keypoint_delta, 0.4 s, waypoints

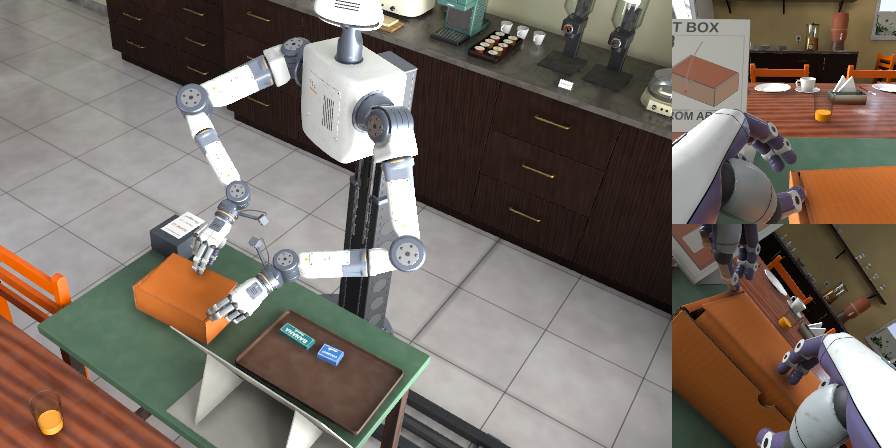R -279 1346 1493, -32 90 -29, -30 -38 -87, 56, tips 15 13 124, 23 85 125, 6 82 125, -10 40 64, -21 39 58. L -225 1341 1308, -73 67 -7, 25 37 89, 23, tips 17 -30 124, 24 -67 125, 7 -68 125, -10 -40 66, -21 -39 60. Base. Camera 1445, 4 62 79, 100 -7 0

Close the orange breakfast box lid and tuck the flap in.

R501522501501503508498500496t500495500i501499500m500504500r500500502l500500502 L499508501509511519497495480t486523500i500500500m500500500r500500500l500500500
